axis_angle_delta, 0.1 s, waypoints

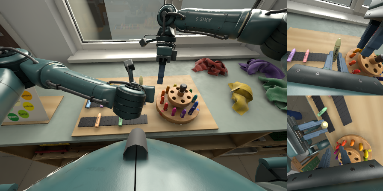R 438 -88 181, -43 9 -90, 87 -21 -44, 29. L 417 -6 155, 79 -12 -60, -15 -99 1, 14. Base. Head -3 49. Camera 108 -4 465, 66 -3 -75, -5 -100 0

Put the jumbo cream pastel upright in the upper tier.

right position: -0.7 2.6 1.0; rotation: 0.30 0.67 0.68 5.5
left position: -0.8 -4.0 1.4; rotation: -0.10 -0.99 -0.11 6.7; gripper: 0.9
base: 0.0 0.0 0.0
head: -0.4 0.0
